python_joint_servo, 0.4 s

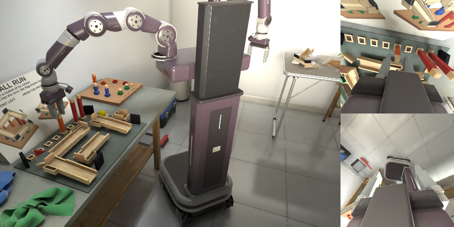R joints 83 8 28 129 -1 15 -14, 87 -434 221, 0 0 -100, -93 -36 0, 94. L joints 91 63 17 52 0 48 -44, 54 720 120, 0 0 -100, 72 -69 -1, 34. Torso joints 727. Base. Camera -1008 606 690, 79 -33 -52, -39 -92 0
right.servo_j([1.456, 0.139, 0.486, 2.251, -0.012, 0.267, -0.237])
right.gripper.move(0.094)
left.servo_j([1.580, 1.094, 0.298, 0.902, -0.007, 0.843, -0.770])
left.gripper.move(0.034)
torso.move(0.727)
base.move(0.000, 0.000, 0.000)

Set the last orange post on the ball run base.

left.servo_j([1.581, 1.148, 0.299, 0.871, -0.007, 0.816, -0.771])
